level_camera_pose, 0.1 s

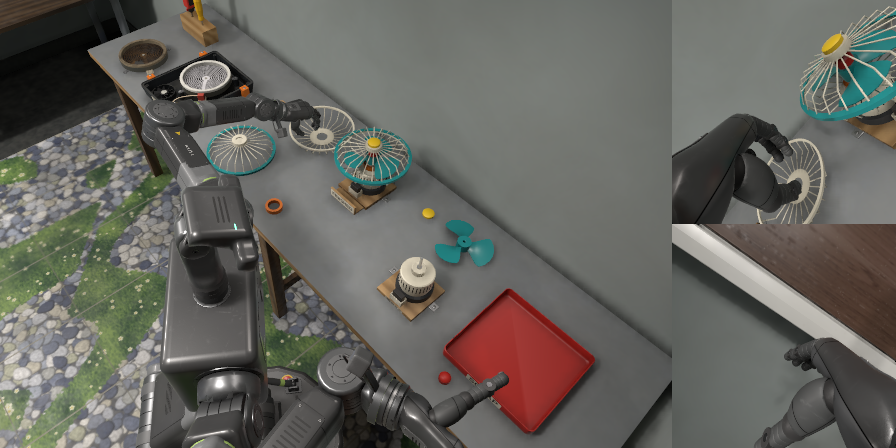R 223 620 162, 98 -12 16, 16 -3 -99, 96, tips 15 -12 123, 21 106 124, 4 106 125, -13 107 122, -28 104 102. L -79 1108 1216, 19 95 25, -86 28 -42, 30, tips 15 -24 125, 23 -69 125, 6 -69 125, -10 -40 66, -21 -39 59. Base. Camera 1298, 1 80 60, 100 -1 0
R556655291598488516516497401096t500500500i500500500m500500500r500500500l500500500 L480777554519595525414528458030t500500500i500500500m500500500r500500500l500500500 B500500500

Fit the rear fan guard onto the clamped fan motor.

L475784565521595524419530449030m500500499
